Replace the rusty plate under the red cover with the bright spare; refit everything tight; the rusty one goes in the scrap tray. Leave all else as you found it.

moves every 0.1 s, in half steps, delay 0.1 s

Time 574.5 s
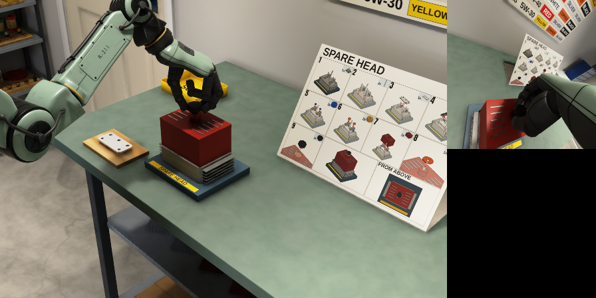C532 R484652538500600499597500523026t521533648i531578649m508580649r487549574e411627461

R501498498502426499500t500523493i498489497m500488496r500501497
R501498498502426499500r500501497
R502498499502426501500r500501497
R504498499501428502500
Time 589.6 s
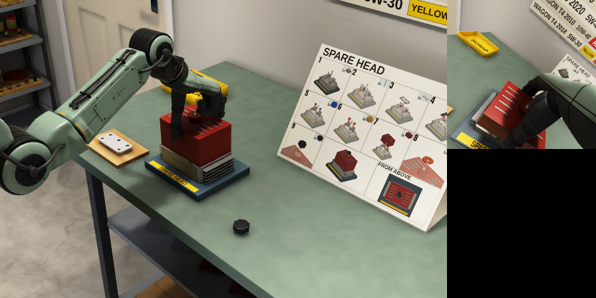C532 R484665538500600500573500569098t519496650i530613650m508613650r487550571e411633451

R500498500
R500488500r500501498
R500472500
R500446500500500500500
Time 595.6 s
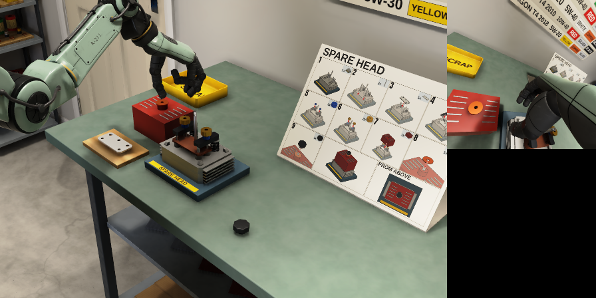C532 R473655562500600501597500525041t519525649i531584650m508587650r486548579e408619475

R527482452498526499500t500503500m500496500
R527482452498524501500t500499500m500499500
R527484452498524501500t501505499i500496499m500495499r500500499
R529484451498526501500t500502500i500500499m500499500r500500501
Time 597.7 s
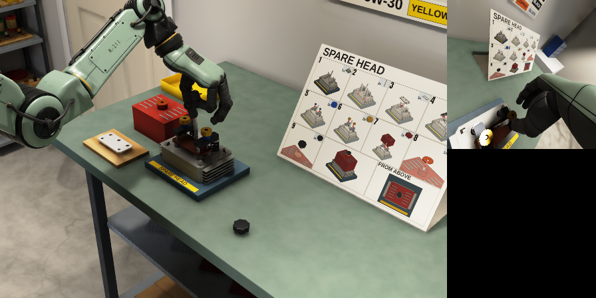C532 R490657531500600499595500468032t519531649i531582650m508582650r486548580e414622467

R500536500t500505500i500494500m500495500
R500522500t500501500i500499500m500499500
Rt500507498i500496499m500496499r500500498
R500502500t501516495i499492498m499492497r500500496
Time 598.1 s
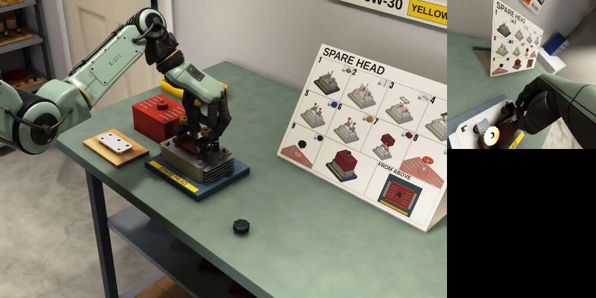C532 R490664531500600500595500468022t520536649i531577650m508577650r486548580e413623466

Rt502525491i498488496m499488495
Ri498489496r500500496
R499500498500494500500i498489496m500489495r500500497
R499500498500468500500m500489496r500500497
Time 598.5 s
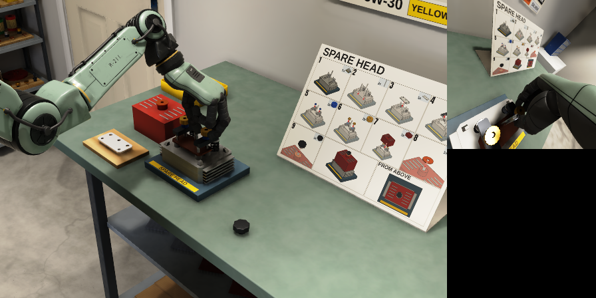C532 R490664531500600500595500468016t520539648i530575649m508575649r487549576e413623466

R501498498500440500500r500501497
R501498498500428500500r500501497
R501500498500426500500
R501500498502428499500r500501497
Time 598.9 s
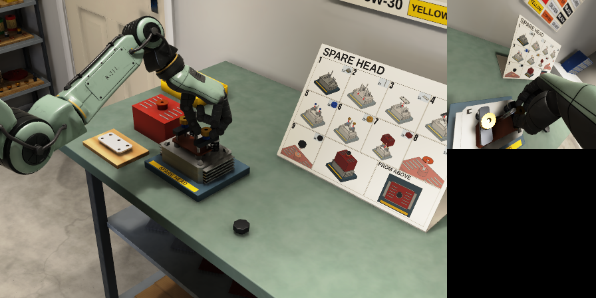C532 R490664531500600499599500513016t521539648i530575649m508574649r486549571e411631455

R501500498502430499500
R501500498502430501500
R502500499501430502500r500501498
R502500499500432500500
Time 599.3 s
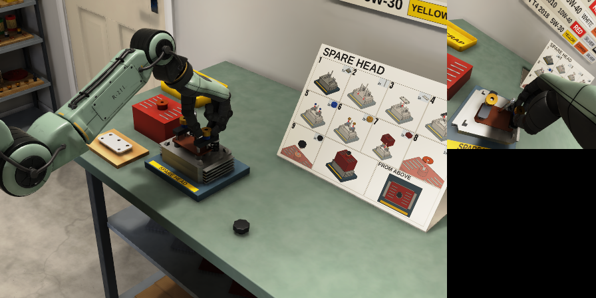C532 R490664530500600499578500562016t521539648i530575649m508574649r486550569e414633449

R502500499502432501500
R502500499502430501500
R502498499501430502500
R502498499501430502500t500522493r500501500
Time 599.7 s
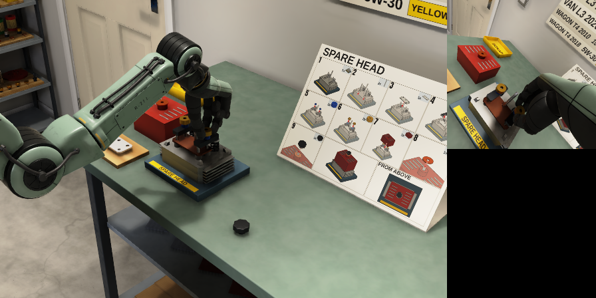C532 R490664530501600500536500593016t521539648i530575649m508574649r486551567e422629447

R502500499501434502500t500517495i499491498m500492497
R502498499501458502500t500506498i500497499m500497499r499500500
R500498500501484502500t500500499i500501500m500501500r500499500
Rt500499500
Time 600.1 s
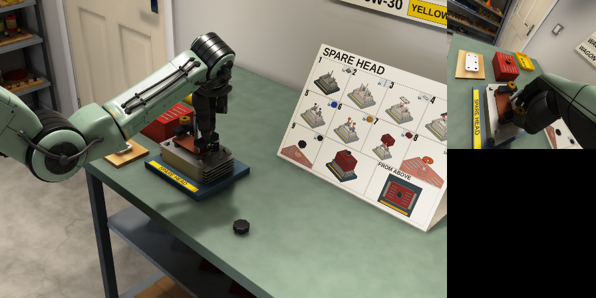C532 R491664530500600500498500600017t521538648i531576650m508575650r486552567e429624449

R500500500500504500500i500501500m500501500
R498500501500530500500t499500500i500501500m500501500
R498500501500556500500t500498500i500503500m500503500
R498500499500568500500
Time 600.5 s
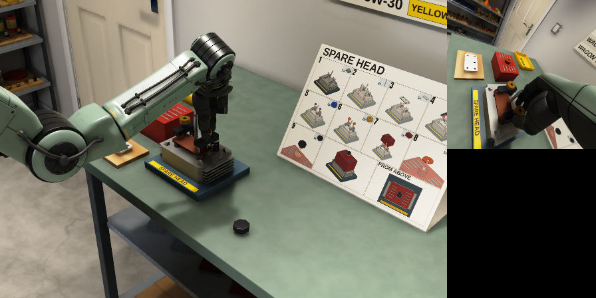C532 R490664530500600500513500599021t520537648i531577650m508576650r486551567e424628448

R498500501500570500500t500498500
R496500501500570500500t500498500m500502500r500499504
R498500501499570498500t499498500r500499506
R501500502498570499500t499498500r500499506
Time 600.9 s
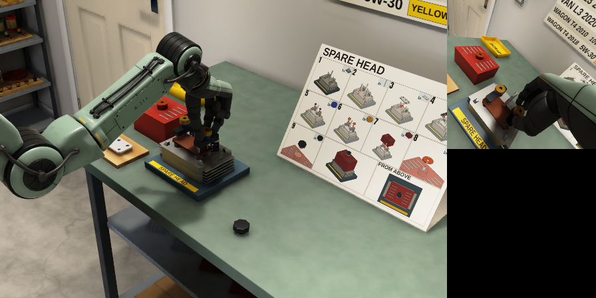C532 R490664530499600501562500578026t520534648i531580650m508579650r486550569e415633447

R499500502498568499500r500499507
R499500502499568498500r500499506
R499500502500570500500r500499505
R501500502498572501500
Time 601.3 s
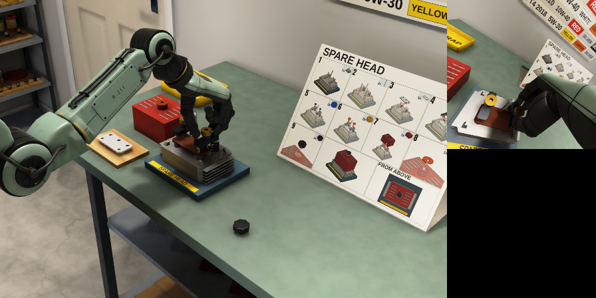C532 R490664530500600501593500536028t520533648i531580650m508580650r486549578e411632453

R501500502498574499500i500499500m500498500
R501500502498574499500t500503500i500496500m500495500
R499498502498570501500
R499498502498546501500i500496500m500496500
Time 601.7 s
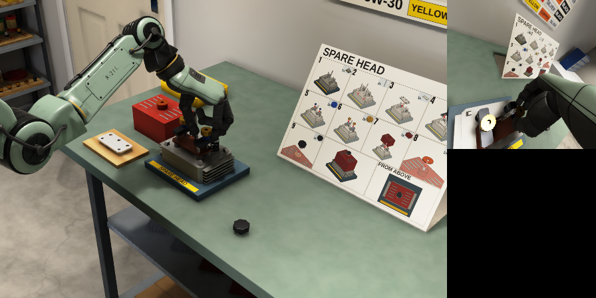C532 R490664531500600501598500482024t520534648i531578650m508577650r486548579e412625464

R500498500t500503500i500497500m501500500
R499498498498474501500
R499500498500440500500t500501500i500499500m500498499
R499500496500428500500t501509497i499495498m499493497r500500498
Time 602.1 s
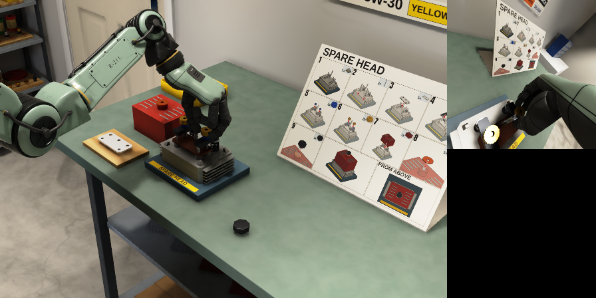C532 R490664531499600500599501483020t520537648i531575650m509576650r486548579e412627461

R499500498500426500500t501518494i498490497m499489496r500500496
R500500500502428499500t501522493i498487496m499489496
R500498500502430499500i498487496m500490496r500500496
R499498498502430499500t501521493r500500497
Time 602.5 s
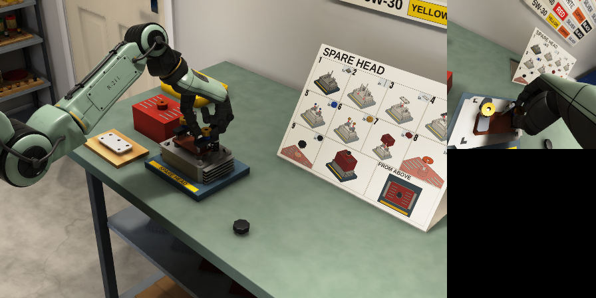C532 R490664530500600499593500538016t520539648i531575650m507573649r487549576e411633451

R499498498502430499500m500490496r500500497
R500498500500432500500r500501497
R500498500501432502500t501519493i498488496m500491496r500501497
R500498500501432502500
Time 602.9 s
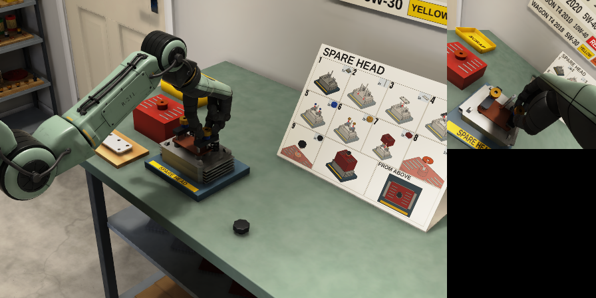C532 R490664530501600499560500580016t520539648i531574650m508573649r486549572e417632447

R500498500501430502500t501517495i498490497m500492497r500501497
R499498498501430502500
R499498498502432501500t501515496i499492498m500493498
R499498498502456499500t500506498i500497499m500497499r500500501
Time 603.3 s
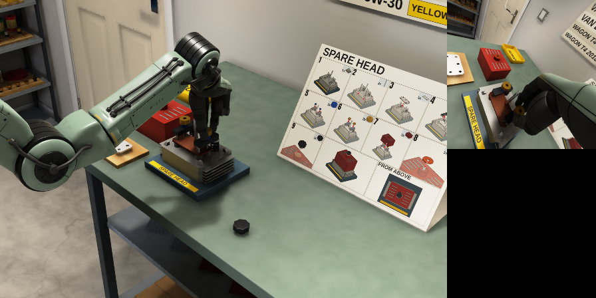C532 R490664530500600499518500598016t520538648i531575650m508573649r486550569e424628448

R499498498500486500500t500500499i501500500m500500499r500499502
R498500499498524501500t500499500i500500499m500501500
R498500499498558501500t500499500i500501500
R498500499500572500500t500499500m500501500
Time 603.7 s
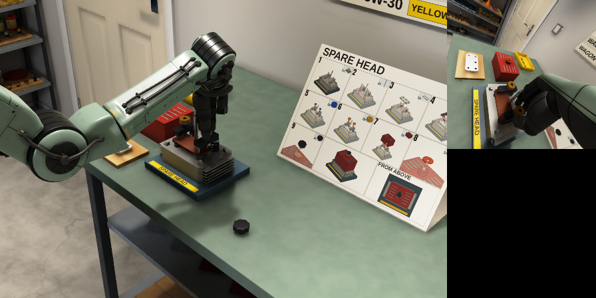C532 R490664530500600500512500599020t520537648i531576650m508575650r486549570e424628448

R498500501502572499500t500498500i499503500m500502499
R498500501500570500500m500502499
R500500500499570498500
R500500500499572498500i500501500
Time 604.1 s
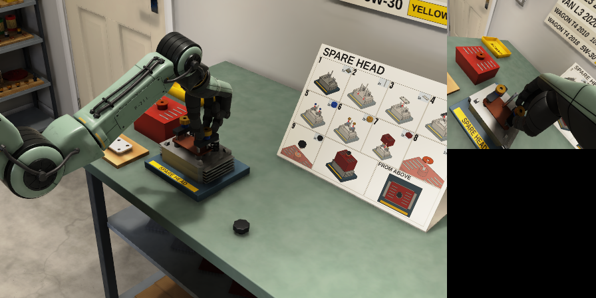C532 R490664530499600500561501579024t520535648i530579650m508578649r486549570e415633448

R500500500499572498500t500499500m500502500r500500503
R501498502499570498500t500498500i500501500r500499506
R501498502498570499500t500498501m500502501r500499507
R501500502498572499500t500498501r500499506
